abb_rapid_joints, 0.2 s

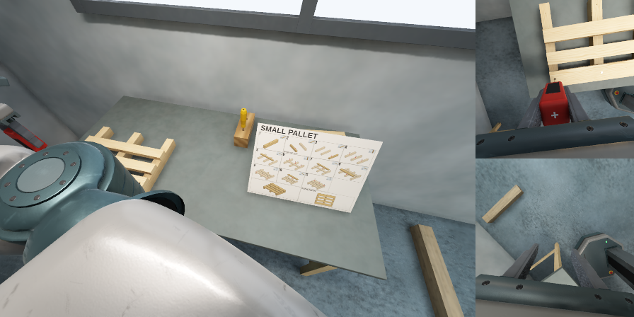R joints 109 89 -108 117 -89 91 -39, 423 -544 277, 0 0 -100, -91 40 0, 76. L joints 90 124 -99 67 93 -81 -34, 8 911 222, 0 1 -100, 40 -91 -1, 42. Torso joints 772. Base. Head 37 54. Camera 109 41 729, 47 36 -81, 61 -80 0
T_ROB_R: MoveAbsJ [109.4,89.4,-108.1,116.7,-89.3,90.9,-38.8], vmax, fine, tool0;
T_ROB_R: g_MoveTo 76.4;
T_ROB_L: MoveAbsJ [89.8,124.3,-98.6,67.1,93.3,-81.4,-33.6], vmax, fine, tool0;
T_ROB_L: g_MoveTo 41.8;
Set_torso [772.5];
Set_base [0.0,0.0,0.0];
Set_head [37.2,53.8];

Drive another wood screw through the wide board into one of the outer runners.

T_ROB_R: MoveAbsJ [109.6,89.3,-108.0,116.9,-89.2,91.1,-38.6], vmax, fine, tool0;
T_ROB_L: MoveAbsJ [90.7,123.9,-100.1,66.1,93.6,-81.2,-34.7], vmax, fine, tool0;
T_ROB_L: g_MoveTo 31.9;
Set_base [-0.1,-0.2,0.0];
